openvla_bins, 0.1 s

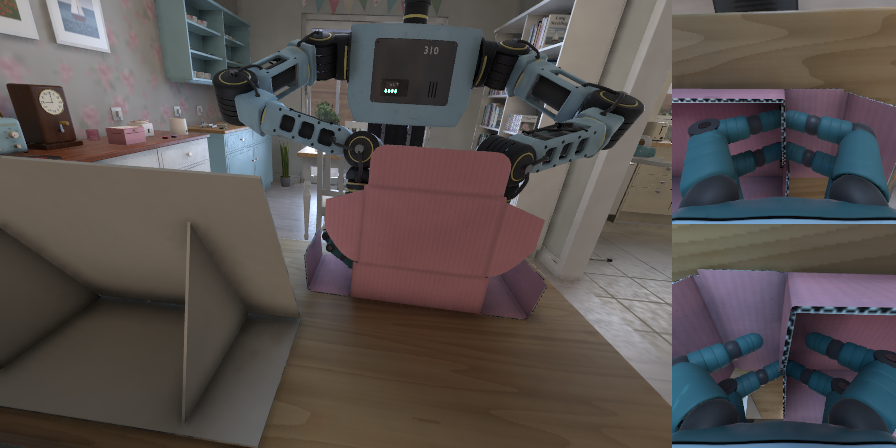R 36 82 592, -8 98 18, 99 9 -9, 36, tips 19 -26 110, 19 26 111, -19 7 117, -19 -7 115. L 261 86 594, -3 85 52, 99 11 -13, 0, tips 19 6 107, 19 -7 108, -19 -6 107, -19 6 107. Base. Camera 323, 5 -92 -38

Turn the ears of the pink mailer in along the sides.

128 128 128 128 128 128 78 128 130 130 128 126 129 128 128 128 128 128 128 128 128 128 128 128 128 0 128 128 128 128 128 128 128 128 128 128 128 128 128 128 128
